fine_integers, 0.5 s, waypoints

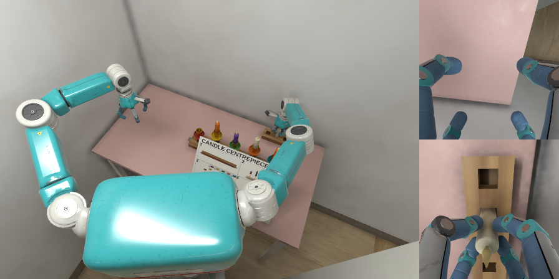R 537 -534 78, 0 1 -100, 26 -97 -1, 20, tips 0 -18 124, 14 0 124, 0 16 124, -18 0 124. L 504 170 334, 1 0 -100, -92 -39 -1, 78, tips 0 45 123, 45 0 123, 0 -45 123, -45 0 123. Base. Camera -198 -112 1177, 54 -4 -84, -7 -100 0
53682,-53448,7766,-31015,-4047,-79,2022,0,-1768,12358,1430,0,12404,0,1595,12420,-1820,0,12405,50359,16975,33438,-26151,17359,-162,7755,0,4547,12294,4496,0,12283,0,-4549,12303,-4511,0,12293,0,0,0

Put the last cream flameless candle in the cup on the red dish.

53576,-53362,9763,-31041,-3971,-69,165,0,-139,11598,-489,0,11187,0,-635,11139,410,0,11197,50382,17003,33392,-26150,17360,-163,7793,0,4563,12294,4526,0,12285,0,-4600,12300,-4538,0,12295,-6,-8,15
